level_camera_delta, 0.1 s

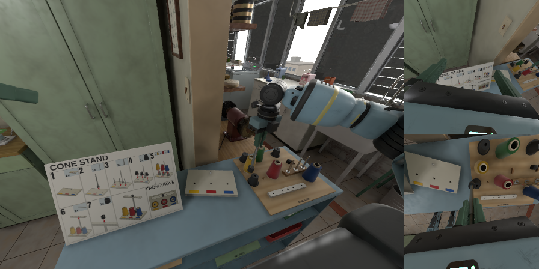R 233 341 438, 0 100 1, 90 -1 43, 11. L -340 67 221, 9 53 84, 99 5 -14, 110. Base. Head -17 34. Camera 600, 0 56 83, 100 0 0

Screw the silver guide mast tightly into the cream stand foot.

R450498506500490501495 L500500500 B500500500 E501500
